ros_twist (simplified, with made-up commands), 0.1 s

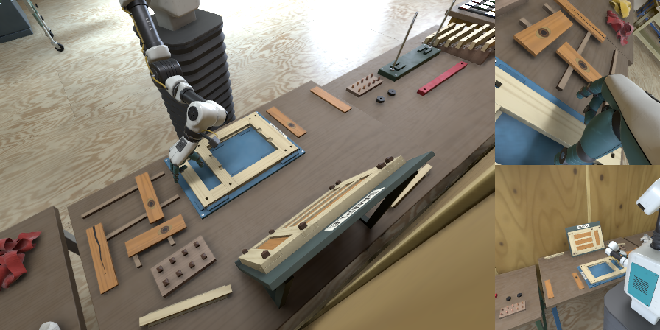R 472 -468 882, -3 0 -100, -26 -97 1, 63, tips 15 -4 125, 19 98 126, 5 50 99, -10 40 66, -22 39 60. Base. Camera 988 -704 1560, -43 44 -79, 77 63 -6

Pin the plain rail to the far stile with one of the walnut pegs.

twist: {linear: {x: 0.000, y: 0.000, z: 0.000}, angular: {x: 0.00, y: 0.00, z: 0.00}}
gripper: {position: 0.071}
thumb: {thumb_x: 0.000, thumb_y: 0.000, thumb_z: 0.000}
index: {index_x: 0.000, index_y: 0.000, index_z: 0.000}
middle: {middle_x: -0.002, middle_y: 0.005, middle_z: -0.017}
ring: {ring_x: 0.000, ring_y: 0.000, ring_z: 0.000}
little: {little_x: 0.000, little_y: 0.000, little_z: 0.000}
cmd_vel: {linear: {x: 0.000, y: 0.000}, angular: {z: 0.00}}
